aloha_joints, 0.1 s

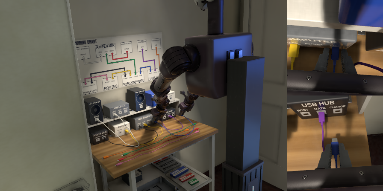R joints 12 37 -33 90 -23 -47 63, 565 -241 918, 56 0 -83, 0 -100 0, 15. L joints 52 -12 -74 25 -20 -41 87, 656 -61 893, 54 0 -84, -1 -100 -1, 25. Torso joints 916. Base. Camera -699 907 1565, 81 -53 -27, -56 -82 -7
[0.907, -0.215, -1.299, 0.440, -0.343, -0.709, 1.513, 0.22, 0.207, 0.649, -0.570, 1.565, -0.396, -0.823, 1.100, 0.13, 0.916, 0.000, 0.000, 0.000]

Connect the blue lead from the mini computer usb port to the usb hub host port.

[0.905, -0.211, -1.301, 0.451, -0.343, -0.715, 1.517, 0.22, 0.207, 0.650, -0.570, 1.566, -0.396, -0.824, 1.101, 0.00, 0.916, 0.000, 0.000, 0.000]
